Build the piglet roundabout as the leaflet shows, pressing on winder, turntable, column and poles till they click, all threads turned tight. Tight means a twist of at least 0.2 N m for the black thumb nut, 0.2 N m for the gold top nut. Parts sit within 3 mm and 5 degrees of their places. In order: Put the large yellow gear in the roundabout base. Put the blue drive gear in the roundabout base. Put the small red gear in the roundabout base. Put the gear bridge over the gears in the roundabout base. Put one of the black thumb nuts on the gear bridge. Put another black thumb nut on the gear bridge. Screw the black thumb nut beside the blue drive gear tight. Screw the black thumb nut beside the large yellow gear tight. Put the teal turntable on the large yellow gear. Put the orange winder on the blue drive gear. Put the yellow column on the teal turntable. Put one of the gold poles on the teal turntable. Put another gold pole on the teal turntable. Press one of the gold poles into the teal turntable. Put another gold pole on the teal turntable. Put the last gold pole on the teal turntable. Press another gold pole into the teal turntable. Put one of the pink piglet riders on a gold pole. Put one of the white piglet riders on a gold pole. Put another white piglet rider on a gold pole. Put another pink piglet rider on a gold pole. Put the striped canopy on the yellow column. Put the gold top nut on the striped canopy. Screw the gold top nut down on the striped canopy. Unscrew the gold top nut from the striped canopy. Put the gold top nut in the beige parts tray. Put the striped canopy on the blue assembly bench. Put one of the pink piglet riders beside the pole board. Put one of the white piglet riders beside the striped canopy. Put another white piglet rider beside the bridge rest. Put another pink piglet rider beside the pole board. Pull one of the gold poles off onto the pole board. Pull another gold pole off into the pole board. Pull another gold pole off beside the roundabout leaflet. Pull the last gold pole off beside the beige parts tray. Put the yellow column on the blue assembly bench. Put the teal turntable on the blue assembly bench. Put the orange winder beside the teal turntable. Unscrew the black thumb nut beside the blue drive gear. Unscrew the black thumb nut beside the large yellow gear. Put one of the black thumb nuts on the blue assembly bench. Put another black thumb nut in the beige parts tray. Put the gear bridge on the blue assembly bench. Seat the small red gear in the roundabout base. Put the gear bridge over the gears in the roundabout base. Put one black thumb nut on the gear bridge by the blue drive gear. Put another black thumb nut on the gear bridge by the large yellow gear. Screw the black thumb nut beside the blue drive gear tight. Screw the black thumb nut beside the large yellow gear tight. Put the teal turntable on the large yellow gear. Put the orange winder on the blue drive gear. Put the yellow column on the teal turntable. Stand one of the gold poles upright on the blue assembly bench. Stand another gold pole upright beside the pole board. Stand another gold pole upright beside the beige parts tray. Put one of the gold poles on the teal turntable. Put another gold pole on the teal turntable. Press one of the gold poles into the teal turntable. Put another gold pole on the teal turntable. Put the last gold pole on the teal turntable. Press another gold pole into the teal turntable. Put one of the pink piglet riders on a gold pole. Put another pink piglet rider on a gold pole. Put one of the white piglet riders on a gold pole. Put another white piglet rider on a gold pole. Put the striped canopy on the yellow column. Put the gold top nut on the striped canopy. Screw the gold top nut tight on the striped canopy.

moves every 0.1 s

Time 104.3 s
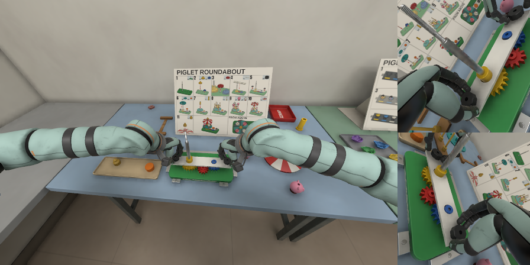C542 R520603326501600499439501579028t511519605i520559605m505559605e597566271 L473603331500600499462499407028t513481605i519441605m505439605e392547288 E511526

R501498500500447501500t501498500i500501500 L500498500501447501500t500502500i500497500m500499500
R501498500500448501500i500501500m500501500 L501498499501447501500e541493527
R501498500500451501500 L501498499501451501500i501499500
R500498499500469501500t501500500i500501500 L500497499501470502500
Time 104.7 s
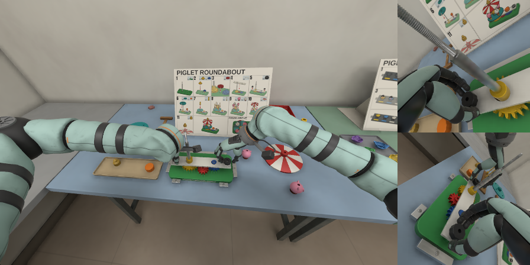C542 R520603326500600500402500518030t512518605i520560605m505560605e594568272 L473604331501600500534500406030t513482605i520439605m505439605e406544298 E511526

Rm500501501 L500497499
hold
R499498498500500500500
L500499499500500500500
Rt500503500i500498500m500497500 Lt500497500i500503500m500503500
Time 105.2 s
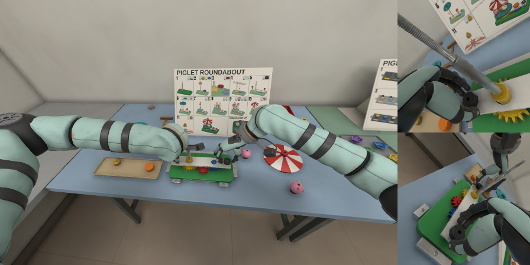C542 R520603326500600500401500514031t512518604i520561605m505561606e592568273 L473603331500600500537500407030t513482605i520439605m505439605e409543299 E511526

R500498499t500505500i500496500m500494500 Lt500495500i500505500m500505500
R499498498t500505500i500496500 L499498498t500495500i500505500
Rt500505500i500496500m500495500 Lt500498500
R500499499500504501500t501503499i500499500m500499499 L500499498500503500500t500496499i499502499m500502499
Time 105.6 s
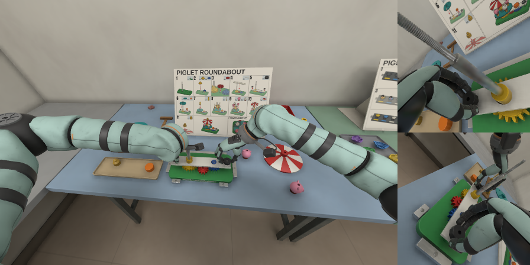C542 R520603326500600500401500514023t512521605i520556605m505556606e592568273 L473603331500600500537500407023t513478605i520443606m505443605e409543299 E511526

R500499499500523500500t501508498i500498499m500497498e509503494 L500499499499522500500t500491497i499504498m500504498
R500499499500543499500t502513496i499496498m500495497 L500499498499543500500t500487496i499506498m500506497
R499498498501552500500m500494498 L499498498500553500500m500506498
R499498498501554500500t502513497i499495499m499494498 L499498499501555499500t500489497
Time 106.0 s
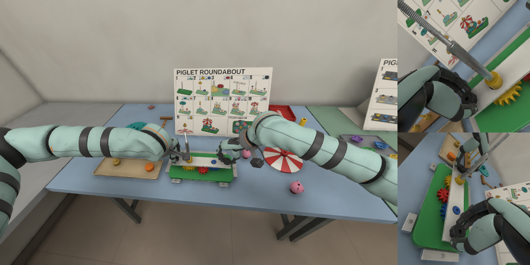C542 R520603326501600500423501564020t512523604i520556604m506556605e598566270 L473603331499600499484498401020t514476604i520444605m505443605e397547292 E511526

R499498498500554500500 L500498499500555499500i499506499
R499498499500554500500t503512497 L499498499500555499500
R499498499501553500500 L500498499500553499500
R499498499501550499500 L500498499500549498500
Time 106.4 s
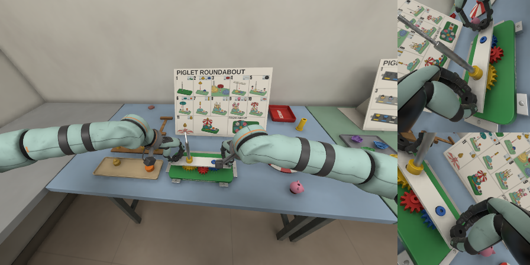C542 R520603326500600499494501600020t511523604i520556605m505556605e591561275 L473604331498600499417498444020t513476604i520444605m505443605e389547286 E511526

R499497499501532499500 L501497500500532498500
R500497499 L501497499501512499500
hold
hold
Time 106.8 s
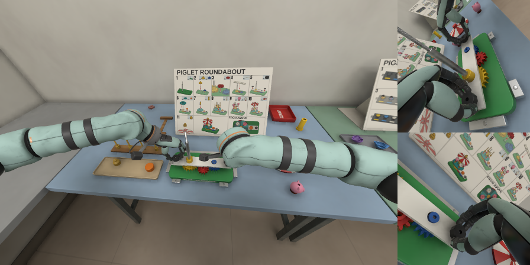C542 R520603326500600500522500598020t511523604i520555605m505556605e586558278 L473603331500600500405500470020t514476604i520444605m505444605e389549286 E511526

R500498499500498500500t503510498i499496499m500495499 L501498499500497500500t500491498i500504499m500504499
R500498499500492500500t501504499i500498499m500498499 L501498499500491500500t500497499i500502499m500502499
R500498498500475500500t500499500i500501500m500501500 L501498499500475500500t500501500i500499500m500499500
R500498498500458500500t500499500 L500499498500459501500i500498500m500499500
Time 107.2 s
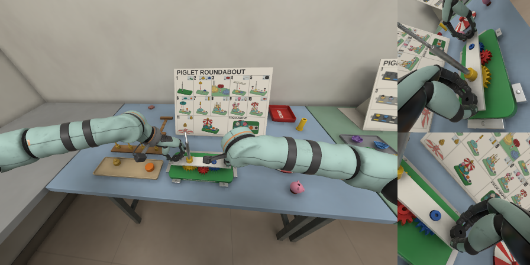C542 R520603326500600500504500600021t511522604i520556605m504557605e590560276 L473603331500600500412500452021t513478604i520444605m505443605e389547286 E511526

R500498499500450500500t500498500i500502500m500502500 L500499498500451501500t501501500i500497500m500498500
R501499499500448500500t500498500i500503500m500502500 L500498499500448500500t501502500i500497500m500498500
R501499499500448501500t499497500i500503500m500503500e511512490 L500498500501447499500t500503500e523499519
R501498500500448501500i500501500 L501498500501447500500t500502500
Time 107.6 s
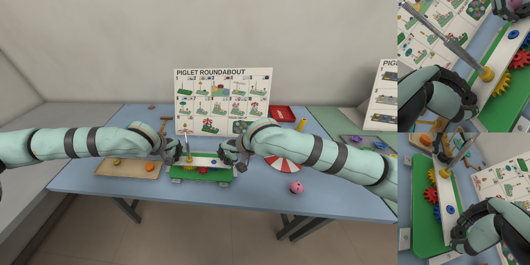C542 R519603326501600500433501574027t511520604i520559605m504559605e598565271 L473604331501600499470499405026t514479604i520440605m505440605e394546290 E511526

R501498500500447501500t501498500i500501500 L501498499501447501500t500502500
R501499500500449501500t501499500 L501498499501450501500i500499500
R500498499500468501500m501500500 L500497499501468502500t499502500
R499498498500488501500i500501500 L500498499500488502500
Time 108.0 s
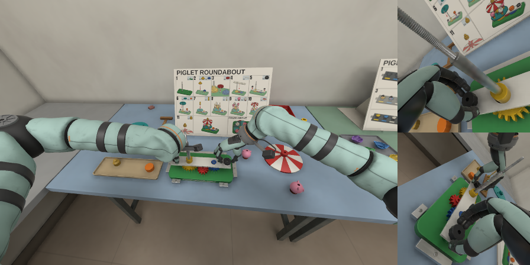C542 R519603326500600500401500516029t512518604i520560605m505561605e593567272 L473603331501600500536500407029t513481604i520440605m505440605e408543299 E511526

Rt501500500 L500498498
hold
hold
hold
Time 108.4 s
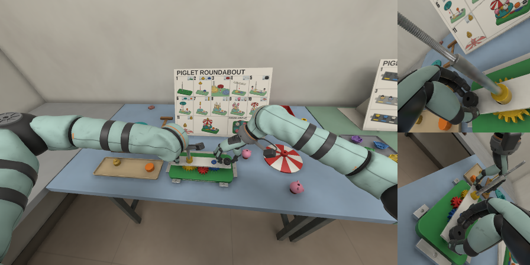C542 R519603326499600500401499513030t512518604i520560605m505561605e593568273 L473603331500600500538500408030t513482604i520439605m505440605e409543299 E511526

R501499499 Lm500499500
R501499499
hold
hold
R500498499500500499500t500505500i500497500m500495500 Lt500496500i500504500m500505500
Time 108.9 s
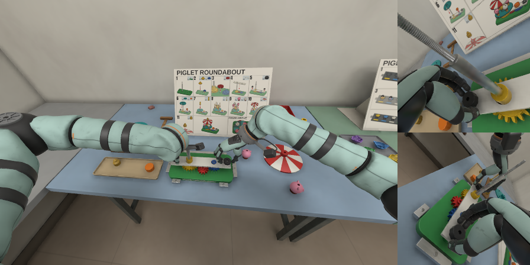C542 R520603326500600500401499513030t512518604i520560605m505561605e593568273 L473603331500600500538500408030t513482604i520439605m505439605e409543299 E511526

hold
R500498499i500497501m500495500
R500498499500504500500t500499500i500497501m500497500 L500498498500504500500t500497500i500504500m500504500
R500498499500523500500i500496500m500499500 L500498498500523500500t500497500m501500500
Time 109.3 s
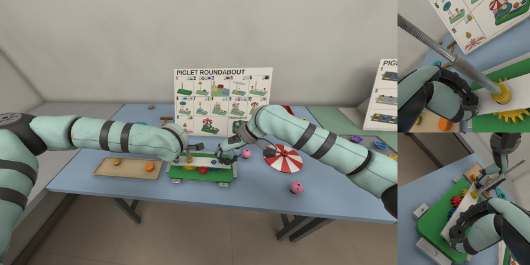C542 R520603326500600500401500516024t513520605i520557606m505556606e593567273 L473603331500600500536500407023t513478604i520443605m505443606e409543299 E511526

R500499499500544500500t500506499i500499499m500498499e516495492 L499499498500543500500t500499500i499500500m500501499
R500499498500553500500t501511498i500498499m500495498 L499499498500552500500t500495499i499502499m500504498e461508476
R500498498500554500500t501515496i499496498m500494497 L499498498500555499500t500490497i499505498m500507497
R499498498500553500500i499495499 L500498498500555499500t500489497i499507498
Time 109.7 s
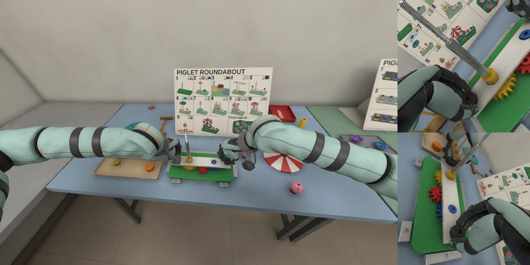C542 R520603326501600499438501578021t511522604i520556605m506555605e598563271 L473603331499600499465499406021t513476604i520442605m505443605e393546290 E511526

R499498498501554500500t503513497i499494499m499492498 L500499498500555499500i500508498m500507498
R500497499501554500500 L500498499500554499500
R500497499501550500500 L500497500500550499500
R500497499501532499500m500493497 L501497499500532498500t502490497
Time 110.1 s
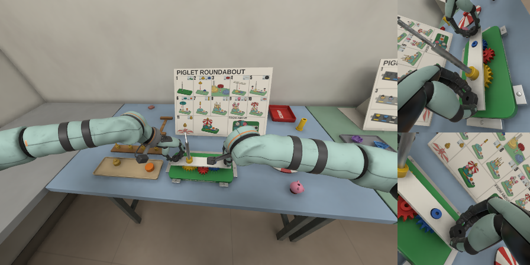C542 R520603326499600499512501599020t512523604i520555605m505555606e588557277 L473603331499600500408499460020t513476604i520444605m505444605e389546286 E511526

Lt501489497
R500497498500502499500 L501497498500502500500
hold
Rt503509498i500497499m500495498
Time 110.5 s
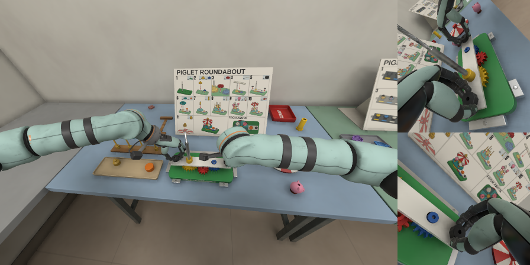C542 R520603326500600500522500597020t512522604i520555605m505555605e586556278 L473603331500600499405500470020t513477604i520444605m505444605e389547286 E511526

Rt503507498i500498499m500496498 Lt501491498i499505499m500504499
R500498499500497500500t501503500i500499500m500498500 L501497498501498500500t500497500i500502500m500502500
R500498499500492500500t499500500i499500500m499500500 L501497498501493500500t500501500i500499500m500499500
R500498498500477500500t500499500i500501500m500501500 L501498498500477500500t500501500i500499500
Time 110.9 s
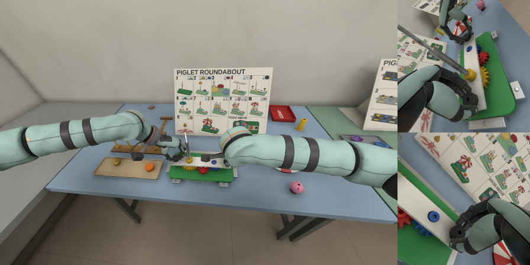C542 R520603326500600499512500599022t511521605i520556605m504556606e587557278 L473603331500600500408500461023t512478604i521443605m505443605e389547286 E511526

R500498498500460500500t500499500i500502500m500502500 L500499498499459501500t500501500i500498500m500498500
R501498499500451501500t500498500i500502500m501502500 L501499498500451501500t500502500i500497500m500498500
R501499499500448501500t500496500i500504500m500503499 L501498499501448500500
R501499499500448501500m500503499 L501498500501447500500m500499499
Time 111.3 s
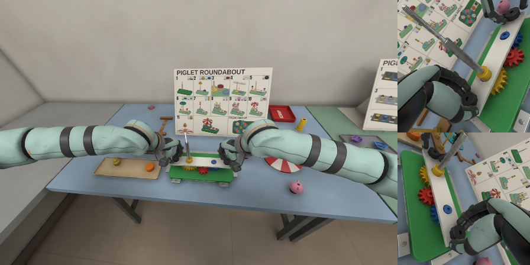C542 R520603326501600499442501581028t511519605i520559605m505559605e597562272 L473603331500600498459499409027t512480604i521440605m505441605e391545288 E511526

R501499500500448501500m500503500 L501498500501447500500i500500499
R501499500500448501500t501499500e492514503 L501498500501447501500t500501500i500501500
R501499499500449501500t501500500 L500498500501449502500i500499500m500499500
R500498499500465501500 L500497499501466502500t500502500
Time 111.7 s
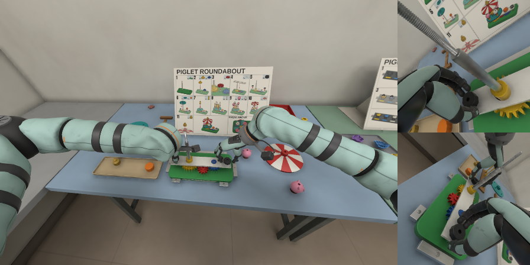C542 R520603326500600500402500520031t512517605i520561605m505561606e595566272 L473603331501600500533499405028t512481604i521440605m505440605e405543297 E511526

R499497499500486501500 L501497498501487502500
hold
hold
R500499498t501503500i500499500m500498500 Lt500498500i499501500m500501500
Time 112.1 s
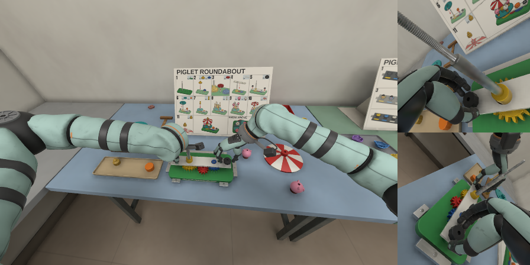C542 R520603326500600500401500514031t512517605i520561605m505561606e593566273 L473603331500600500538500407030t512482604i521439605m505439605e409542299 E511526

R501499498t501506500i500495500m500494500 L500499499499500500500t500495500i499504500m500504500
hold
R500499499500504499500t500505500i500495500m500495500 L499498498500504500500t500496500i500504500m500504500
R500499499499523499500t500503499i500500499m500499499 L500499498500523500500t500497500i500504500m500504500e481506491
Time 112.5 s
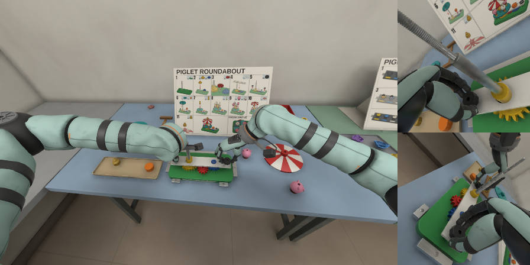C542 R520603326501600500402501521022t513521605i520556605m505556606e593566272 L473603331500600499531499405022t513478604i520442605m505443605e408542299 E511526

R500498498499544500500t500508498i500498499m500497498 L500499498500543500500t500498500i500501500m500501500
R500498498500552500500t502513496i499496498m500494497 L499498498500553500500t501493498i500502499m500503499
R499498498501553500500i499495499e502490500 L499498498500555500500t501489497i499504499m500505498
R499498498501554500500t503512497i499494499m500493498 L499499499500555500500t500488496i499506498m500506497
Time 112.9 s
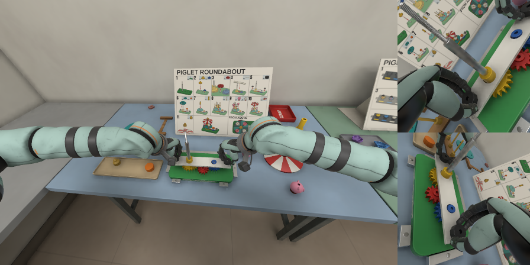C542 R520604326501600499446502584020t512524604i520556605m505556605e598561271 L473603331498600499455498411020t514475604i520442605m505443605e394545290 E511526

R499498499501554500500 L500499499500555499500i499507498m500508497
R500497499500554500500 L500498499500554499500
R500497499500550500500 L500498499500550499500
R500497499501532499500 L500497499500532498500t500489497
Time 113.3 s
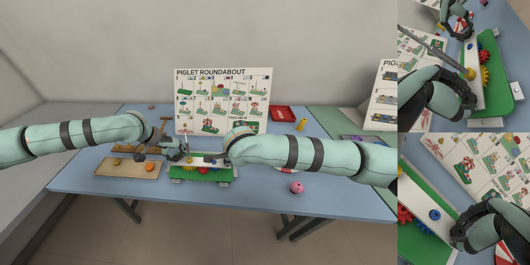C542 R520603326499600499518501598020t512523604i520556605m505556605e589556277 L473603331499600500406499466020t513476604i520444605m505443605e390546286 E511526

L501497499
R500497498500502499500 L501498499500502500500t500491498i500504499m500506498
Lt499493499i500503500m500505499
hold
hold
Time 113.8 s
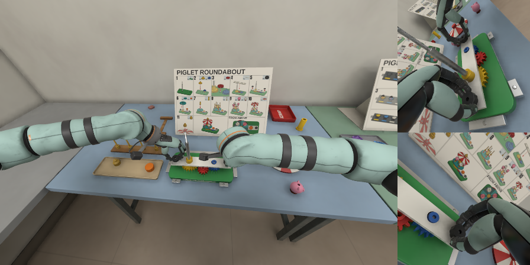C542 R520603326500600499522501597020t512523604i520556605m505556605e586555278 L473603331499600500404499471020t513477604i520444605m505443605e390547286 E511526

Lt500492498
R500498498500499500500t502507498i499497499m500496498 L500498498500499500500t500495499i500502500m500503499
R500498498500496500500t500501500i500499500m500499500 L501498498500496500500t500499500i500501500m500501500
R500498498500486500500t500499500i500501500m500501500 L501498499500485500500t500501500i500499500m500499500
R500498498500468500500t500498500i500501500m500501500 L500499498500468500500t500502500i500498500m500498500
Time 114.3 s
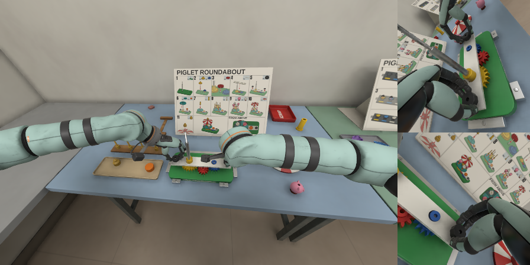C542 R520603326500600499512501599022t512522604i520557605m505557606e588556277 L473603331499600500408499460022t513478605i520443605m505442606e389546286 E511526

R500498499500454501500t500498500i500502500m500502500 L500499498500455501500t500502500i500497500m500498500
R501498499500449501500t500497500i500503500m500502500 L501498499501449500500t500503500i500497500m500498500
R502499499501448501500t500497500m500503499 L501497500501447500500t500503500i500497500m500498500
R501499500501448501500 L500498500501447500500i500499500
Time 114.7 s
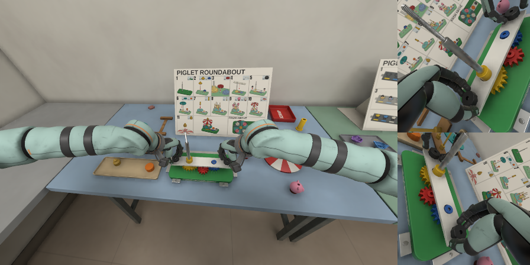C542 R520603326501600499442501581027t512520604i520560605m505560606e598561271 L473603331500600498459498409028t513480605i520439605m505440606e392545289 E511526

R501498500500448501500t500498500m500501500 L501498500501448500500t500502500
R501498500500448501500 L501498499501448501500e543492527
R501498500500456501500t501499500 L501497499501456502500
R500498499500476501500i500501500 L501497499501476502500
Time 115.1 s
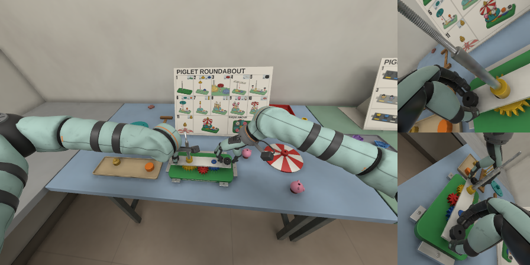C542 R520603326501600500402501520030t512518604i520560605m505561606e594564272 L473603331501600500532499405030t513482605i520439605m505439606e407541298 E511526

R499498498500493500500
L499497497500499501500
R499498498500500500500
hold
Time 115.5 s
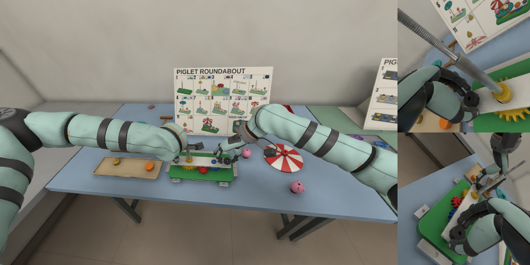C542 R520603326500600500401500514031t513518604i520561605m505561606e594565273 L473602331500600500538500407030t512482605i520439605m505439606e409540299 E511526

R501499500t500504500i500496500m500495500 L501500500t500495500i500505500m500505500
Ri500495500 Lt500494500i500506500m500506500
R500498500t500504500i500495500m500494500 L501499499i500506500m500506500
Rt500501500i500496500 Lt500497499i499502499m500502499
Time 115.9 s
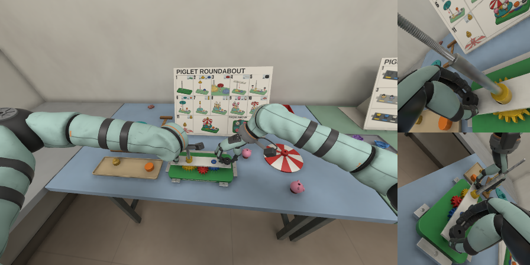C542 R520603326500600500401500514023t513521604i520557605m505556606e593565273 L473603331500600500538500407022t512478605i521443606m505443606e410540299 E511526

R500499499500509500500t500504499i500499500m500498499 L500499499500509500500t501492498i499504499m500503498
R500499499500530500500t500509498i499497499m500496498 L500499499499530500500t502487496i499506498m500505497
R500499499500547500500t501514496i499496498m500495497 L500498498499547500500i499507498m500505498
R500498498500553500500t502512497i499495498e509489496 L499498498500553500500t501487496i499507498m500506498
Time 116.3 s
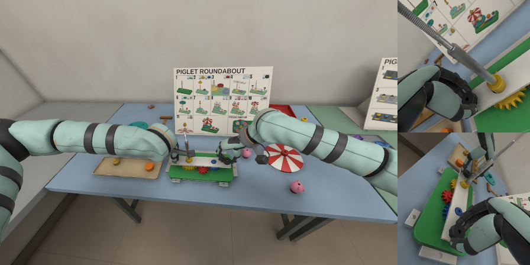C542 R520603326501600499415501552020t512522604i520555605m505554605e598561271 L473603331499600498498498400019t513476604i520444605m505444605e400544294 E511526

R500498498500553500500t502513497i499494499m500495499 L500498499501554499500t500488497
R499498498501552500500m500494498 L500499499500554499500t500489497
R499498499501552500500t503512497 L500499498500553499500
R500498499500552500500i499494498 L500498499500551499500
